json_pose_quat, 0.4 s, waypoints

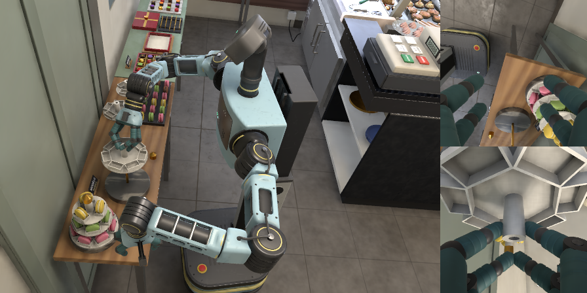R 459 2 238, 30 59 -75, -89 45 0, 17, tips 19 -16 130, 19 17 131, -19 6 127, -19 -6 127. L 411 374 241, 2 -21 -98, 99 11 0, 63, tips 19 40 131, 19 -40 131, -19 -40 131, -19 40 131. Base. Camera 378 896 1203, -19 -66 -73, -98 16 11
{"right": {"position": [0.459, 0.002, 0.238], "rotation": [0.304, -0.490, 0.795, 0.185], "gripper": 0.017, "thumb": [0.019, -0.016, 0.130], "index": [0.019, 0.017, 0.131], "middle": [-0.019, 0.006, 0.127], "ring": [-0.019, -0.006, 0.127]}, "left": {"position": [0.411, 0.374, 0.241], "rotation": [0.078, 0.662, 0.742, -0.069], "gripper": 0.063, "thumb": [0.019, 0.040, 0.131], "index": [0.019, -0.040, 0.131], "middle": [-0.019, -0.040, 0.131], "ring": [-0.019, 0.040, 0.131]}, "base": [0.000, 0.000, 0.000]}

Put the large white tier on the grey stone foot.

{"right": {"position": [0.458, 0.003, 0.142], "rotation": [0.295, -0.492, 0.798, 0.181], "gripper": 0.002, "thumb": [0.019, -0.004, 0.125], "index": [0.019, -0.003, 0.122], "middle": [-0.019, -0.001, 0.123], "ring": [-0.019, 0.001, 0.123]}}
